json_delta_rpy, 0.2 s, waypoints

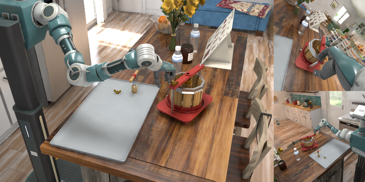R 20 -730 229, 10 -5 -99, 90 -42 11, 36, tips 15 20 124, 23 71 125, 6 72 125, -10 40 66, -21 39 60. Base. Camera -1011 -1027 904, 77 32 -56, 37 -93 -2

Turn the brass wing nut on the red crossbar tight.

{"arm": {"position": {"x": 22.0, "y": -7.5, "z": -1.4}, "rotation": {"roll": 0.3, "pitch": 0.0, "yaw": 0.8}, "thumb": {"thumb_x": 0.0, "thumb_y": -0.1, "thumb_z": -0.2}, "index": {"index_x": 1.0, "index_y": 1.0, "index_z": -0.1}, "middle": {"middle_x": 0.1, "middle_y": 2.0, "middle_z": 0.5}, "ring": {"ring_x": 0.0, "ring_y": 0.1, "ring_z": -0.7}, "little": {"little_x": 0.4, "little_y": 0.1, "little_z": -0.8}}, "base": {"forward": 0.0, "left": 0.2, "turn_left": 0.0}}
